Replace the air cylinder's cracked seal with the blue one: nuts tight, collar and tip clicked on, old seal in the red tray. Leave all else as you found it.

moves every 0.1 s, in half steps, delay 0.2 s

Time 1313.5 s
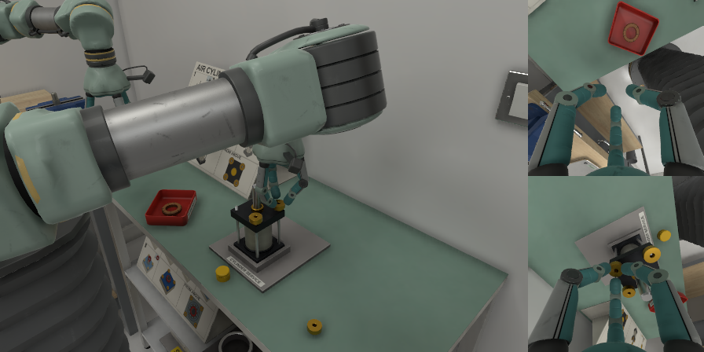C530 R508603409500600500400500504018t500483647i515509647m485508647e517525341 L417586456500600499570500428034t500525646i521487647m478487647e349528474

R501508497502416499500
R500516496500464500500
R498514496500530500500
R498510496500582500500
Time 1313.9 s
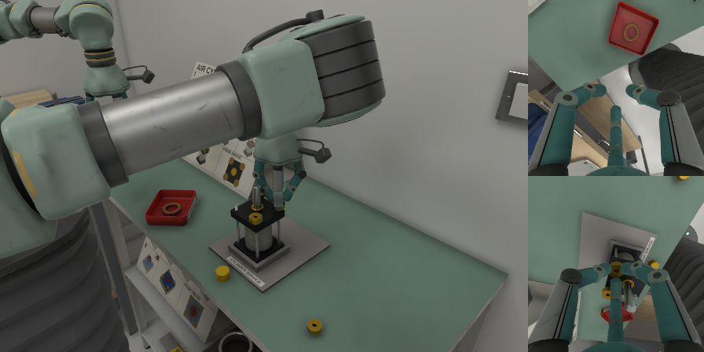C530 R508604409500600500413501451017t500484646i515508647m486508646e517524341 L417586456500600499570500428034t500525646i521487647m478487647e349528474

R500508496500614500500
R502508495498626501500
R502508495498630501500t500500501i499501500m498501502
R500506496498624501500i498501500m497500502
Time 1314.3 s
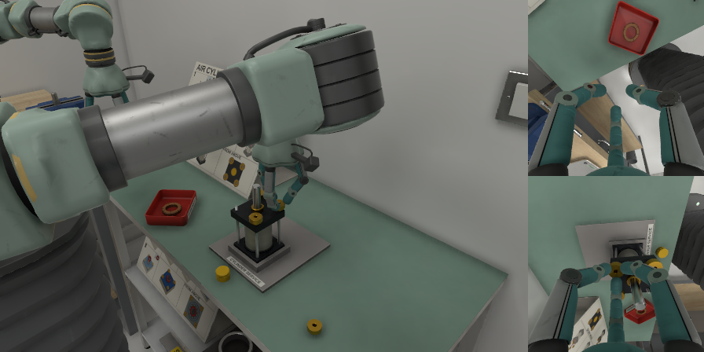C530 R507605409500600501400500506016t500483646i515507647m487508645e517527341 L416586456500600499570500428034t500525646i521487647m478487647e349528474

R500498496500586500500i498502500
R500490496500538500500m497500502
R500488496500472500500i498501499
R500490496500420500500m498500501
